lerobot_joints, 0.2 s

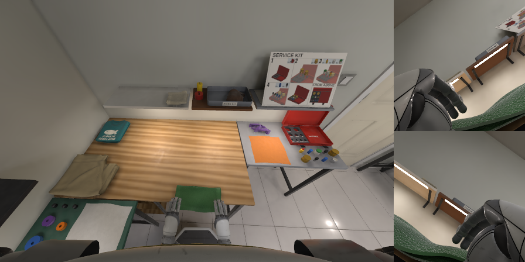R joints -13 17 -57 56 -128 -81 152, 308 -110 21, 90 2 -43, 43 1 90, 37, tips 14 22 134, 25 76 136, 6 76 136, -11 76 132. L joints -13 18 -54 57 -133 -76 155, 321 104 21, 90 -9 -43, -43 5 -90, 37, tips 14 -22 134, 25 -75 136, 7 -76 135, -11 -76 131. Torso joints 931. Base. Head 0 48. Camera 129 0 848, 67 0 -74, 0 -100 0
{"right_j1.pos": -12.9, "right_j2.pos": 17.1, "right_j3.pos": -56.9, "right_j4.pos": 55.7, "right_j5.pos": -127.8, "right_j6.pos": -81.1, "right_j7.pos": 152.1, "right_grip.pos": 36, "right_thumb_x.pos": 14.0, "right_thumb_y.pos": 22.5, "right_thumb_z.pos": 134.1, "right_index_x.pos": 24.5, "right_index_y.pos": 76.0, "right_index_z.pos": 135.7, "right_middle_x.pos": 6.5, "right_middle_y.pos": 75.7, "right_middle_z.pos": 135.5, "right_ring_x.pos": -11.0, "right_ring_y.pos": 76.5, "right_ring_z.pos": 131.7, "left_j1.pos": -12.8, "left_j2.pos": 17.8, "left_j3.pos": -53.7, "left_j4.pos": 57.4, "left_j5.pos": -133.0, "left_j6.pos": -76.0, "left_j7.pos": 154.5, "left_grip.pos": 36, "left_thumb_x.pos": 13.9, "left_thumb_y.pos": -21.9, "left_thumb_z.pos": 134.2, "left_index_x.pos": 24.9, "left_index_y.pos": -75.1, "left_index_z.pos": 135.6, "left_middle_x.pos": 6.6, "left_middle_y.pos": -75.8, "left_middle_z.pos": 135.5, "left_ring_x.pos": -11.3, "left_ring_y.pos": -76.3, "left_ring_z.pos": 131.2, "t1.pos": 930.6, "forward.pos": 0.0, "left.pos": 0.0, "turn_left.pos": 0.0, "pan.pos": -0.1, "tilt.pos": 48.1}

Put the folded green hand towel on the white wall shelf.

{"right_j1.pos": -13.0, "right_j2.pos": 17.0, "right_j3.pos": -57.0, "right_j4.pos": 55.6, "right_j5.pos": -127.6, "right_j6.pos": -80.8, "right_j7.pos": 152.1, "right_grip.pos": 28, "right_thumb_x.pos": 14.9, "right_thumb_y.pos": 26.5, "right_thumb_z.pos": 134.1, "right_index_x.pos": 24.5, "right_index_y.pos": 70.1, "right_index_z.pos": 135.7, "right_middle_x.pos": 6.5, "right_middle_y.pos": 70.7, "right_middle_z.pos": 135.5, "right_ring_x.pos": -11.0, "right_ring_y.pos": 70.5, "right_ring_z.pos": 131.7, "left_j1.pos": -12.7, "left_j2.pos": 17.5, "left_j3.pos": -53.7, "left_j4.pos": 56.6, "left_j5.pos": -133.1, "left_j6.pos": -76.4, "left_j7.pos": 154.9, "left_grip.pos": 27, "left_thumb_x.pos": 14.8, "left_thumb_y.pos": -26.9, "left_thumb_z.pos": 134.2, "left_index_x.pos": 24.8, "left_index_y.pos": -69.1, "left_index_z.pos": 135.6, "left_middle_x.pos": 6.6, "left_middle_y.pos": -70.8, "left_middle_z.pos": 135.5, "left_ring_x.pos": -11.3, "left_ring_y.pos": -71.3, "left_ring_z.pos": 131.2, "t1.pos": 930.6, "forward.pos": 0.0, "left.pos": 0.0, "turn_left.pos": 0.0, "pan.pos": 0.0, "tilt.pos": 48.0}
